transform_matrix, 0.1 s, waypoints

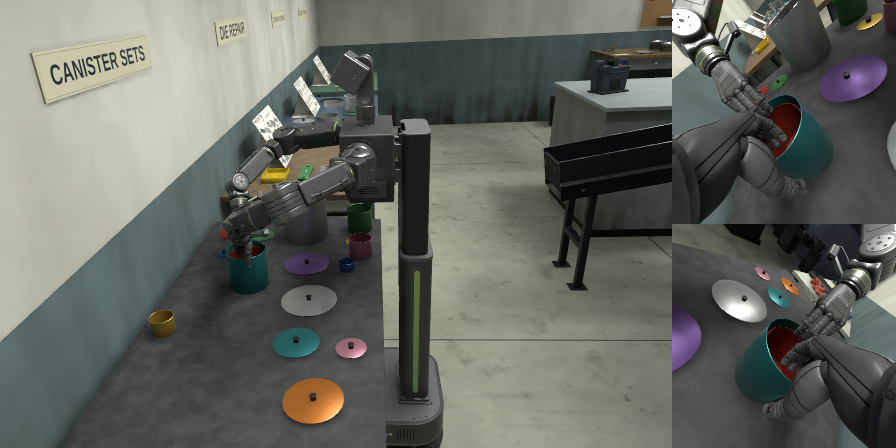R 483 38 138, 0 0 -100, -26 97 0, 54, tips 12 6 105, 17 73 105, 3 72 105, -10 73 102, -23 74 92. L 443 185 138, 0 0 -100, -26 97 0, 54, tips 13 -6 104, 17 -72 105, 3 -73 105, -11 -73 102, -23 -75 92. Base. Camera 6 1602 908, 9 -91 -41, -100 -8 -5
right matrix: -0.966 -0.257 0.000 0.483 -0.257 0.966 0.000 0.038 0.000 -0.001 -1.000 0.138; gripper: 0.054; thumb: 0.012 0.006 0.105; index: 0.017 0.073 0.105; middle: 0.003 0.072 0.105; ring: -0.010 0.073 0.102; little: -0.023 0.074 0.092
left matrix: -0.967 -0.256 0.002 0.443 -0.256 0.967 -0.001 0.185 -0.002 -0.002 -1.000 0.138; gripper: 0.054; thumb: 0.013 -0.006 0.104; index: 0.017 -0.072 0.105; middle: 0.003 -0.073 0.105; ring: -0.011 -0.073 0.102; little: -0.023 -0.075 0.092
base: 0.000 0.000 0.000

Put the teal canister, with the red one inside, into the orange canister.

right matrix: -0.966 -0.259 0.002 0.484 -0.259 0.966 0.001 0.034 -0.002 0.000 -1.000 0.136; gripper: 0.046; thumb: 0.012 0.010 0.105; index: 0.017 0.068 0.105; middle: 0.003 0.067 0.105; ring: -0.010 0.068 0.102; little: -0.023 0.070 0.092
left matrix: -0.967 -0.256 0.006 0.443 -0.256 0.967 0.004 0.189 -0.007 0.002 -1.000 0.136; gripper: 0.043; thumb: 0.013 -0.012 0.104; index: 0.017 -0.067 0.105; middle: 0.003 -0.068 0.105; ring: -0.011 -0.067 0.102; little: -0.023 -0.071 0.092
base: 0.001 0.000 0.001
